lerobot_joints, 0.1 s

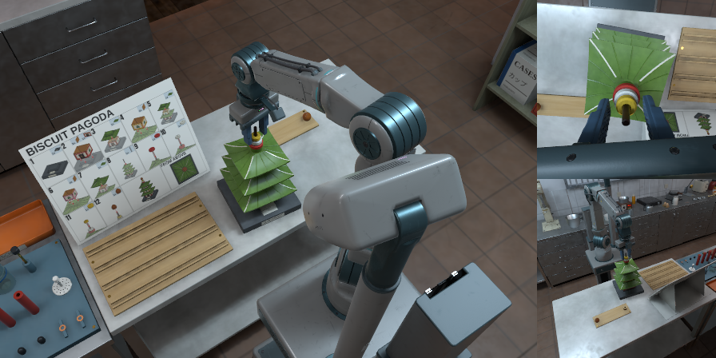R joints 53 3 61 109 -3 69 0, 446 44 272, 0 0 -100, -17 98 0, 38. Torso joints 484. Base. Camera -240 425 1195, 49 -30 -82, -53 -85 -1
{"j1.pos": 52.6, "j2.pos": 3.1, "j3.pos": 61.1, "j4.pos": 109.4, "j5.pos": -2.9, "j6.pos": 69.1, "j7.pos": -0.5, "grip.pos": 35, "t1.pos": 483.5, "forward.pos": 0.0, "left.pos": 0.0, "turn_left.pos": 0.0}

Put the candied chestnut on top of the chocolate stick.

{"j1.pos": 53.0, "j2.pos": 1.7, "j3.pos": 60.5, "j4.pos": 106.2, "j5.pos": -1.5, "j6.pos": 72.9, "j7.pos": -2.0, "grip.pos": 35, "t1.pos": 483.6, "forward.pos": 0.0, "left.pos": -0.2, "turn_left.pos": 0.0}
